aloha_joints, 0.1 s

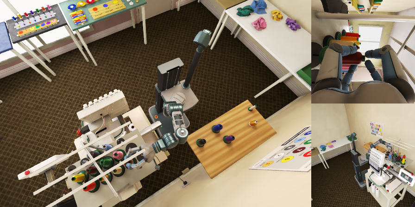R joints 64 -42 17 56 70 10 26, 404 -598 451, -1 -100 -7, -68 -4 73, 37, tips 0 -37 157, 20 0 152, 0 20 151, -38 0 157. Torso joints 591. Base. Camera 480 -475 1338, -33 18 -93, 45 89 1
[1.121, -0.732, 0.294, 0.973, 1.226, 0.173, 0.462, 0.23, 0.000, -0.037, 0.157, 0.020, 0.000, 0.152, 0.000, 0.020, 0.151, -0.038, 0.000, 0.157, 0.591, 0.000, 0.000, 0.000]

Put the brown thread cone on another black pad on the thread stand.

[1.173, -0.803, 0.273, 1.096, 1.230, 0.138, 0.557, 0.14, 0.000, -0.025, 0.153, 0.020, 0.000, 0.152, 0.000, 0.020, 0.151, -0.018, 0.003, 0.150, 0.591, 0.000, 0.000, 0.000]
